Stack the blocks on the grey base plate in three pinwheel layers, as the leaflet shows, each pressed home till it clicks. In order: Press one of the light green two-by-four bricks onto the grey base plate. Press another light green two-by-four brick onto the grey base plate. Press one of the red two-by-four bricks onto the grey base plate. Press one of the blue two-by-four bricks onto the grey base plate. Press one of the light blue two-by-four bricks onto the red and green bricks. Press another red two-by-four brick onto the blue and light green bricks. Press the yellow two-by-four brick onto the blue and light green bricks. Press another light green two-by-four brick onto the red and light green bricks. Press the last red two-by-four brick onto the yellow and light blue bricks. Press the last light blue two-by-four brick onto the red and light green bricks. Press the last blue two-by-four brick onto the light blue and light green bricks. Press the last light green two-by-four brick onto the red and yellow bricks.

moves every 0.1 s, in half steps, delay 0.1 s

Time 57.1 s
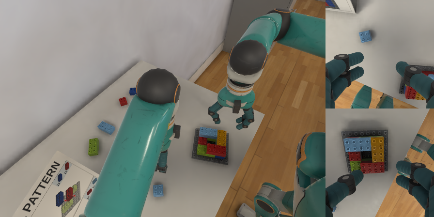C553 R549626329506600499598494480045t500468645i512531647m488531647e588582389 L499619301498600496520504598045t500532645i512470646m488470647e485579232

hold
hold
hold
hold
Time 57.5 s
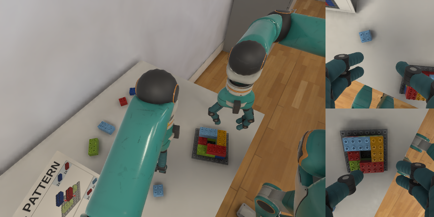C553 R549626329506600498598493480045t500468645i512531647m488531647e589583389 L499620301498600495520505598045t500532645i512470646m488470647e485579233

Le500480496
Le500458491
Le501448489
Le502450492
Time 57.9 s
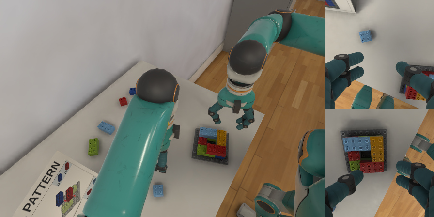C553 R549626329506600498598494480045t500468645i512531647m488531647e589583388 L499620301498600495520505598045t500532645i512470646m488470647e485575232

Le504450493
Le505450494
Le506452497
Le506458497
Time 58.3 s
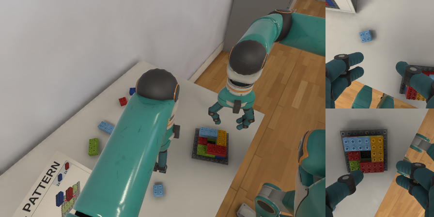C553 R549626329506600498598494480045t500468645i512531647m488531647e589583388 L499620301498600495520505598045t500532645i512470646m488470647e486564230

Le508456497
Le508462502
hold
hold
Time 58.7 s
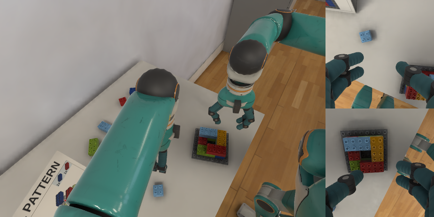C553 R549626329506600498598494480045t500468645i512531647m488531647e589583388 L499620301498600495521505598045t500532645i512470646m488470647e488555231

hold
B500501499
B501503495
B502507488
